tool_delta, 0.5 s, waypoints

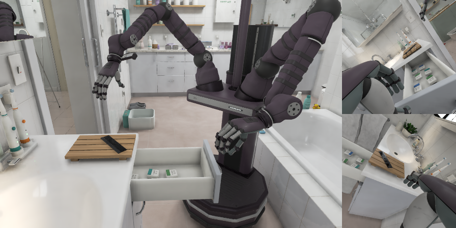R -266 310 974, 0 100 0, -27 0 -96, 114, tips 15 -48 120, 21 134 123, 4 134 123, -13 134 119, -31 134 100. L 193 409 650, -43 90 -9, 88 44 19, 36, tips 15 -16 140, 21 -67 141, 4 -68 141, -13 -68 136, -28 -70 121. Camera 564, 0 39 92, 100 0 0

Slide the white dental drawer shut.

R500500500t500499500i500500500m500501499r500500500l500500500 L485597564508504508499i500500500m500500500l500500500
